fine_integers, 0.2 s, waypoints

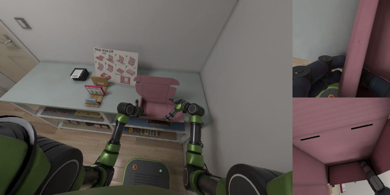R 532 -96 857, 4 74 -67, -99 12 7, 126, tips 0 -103 127, 12 93 134, -12 89 137. L 484 120 821, 33 10 -94, 14 -99 -6, 7, tips 0 21 142, 12 -1 144, -12 -4 144. Base. Head 7 54. Camera 104 9 1586, 58 7 -81, 12 -99 0
53219,-9558,85672,-15910,18608,7859,12610,0,-10309,12683,1152,9310,13428,-1151,8884,13709,48379,12014,82146,-30083,-1999,-5221,694,0,2112,14242,1152,-143,14377,-1152,-440,14363,0,0,0,1207,9481

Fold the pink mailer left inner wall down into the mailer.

53322,-9478,85696,-15843,18629,8014,12610,0,-10229,12671,1152,9586,13280,-1151,7694,14508,48364,12032,81901,-30061,-1997,-5179,0,0,0,13434,1152,1808,13128,-1151,1740,12978,3,5,2,1181,9484
